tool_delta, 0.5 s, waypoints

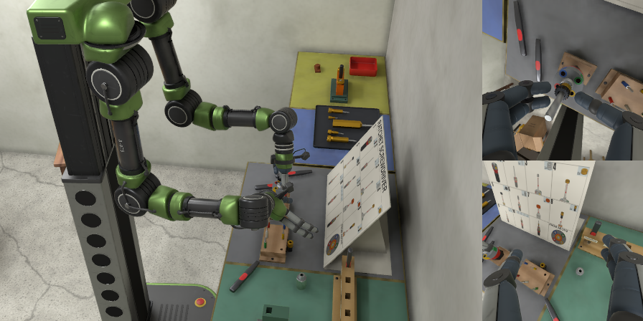R 146 1121 1155, 71 64 29, 38 0 -93, 124, tips 0 -72 146, 12 68 148, -12 68 148. L 111 1226 1442, -5 96 28, 12 28 -95, 32, tips 0 25 130, 12 -24 131, -12 -24 131. Base. Camera 2223, -1 62 78, 100 2 0

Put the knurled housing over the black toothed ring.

R483506513497492501484t500511499i500493499m500493499 L500494480500500500501t500499500i500500500m500500500 B500500500
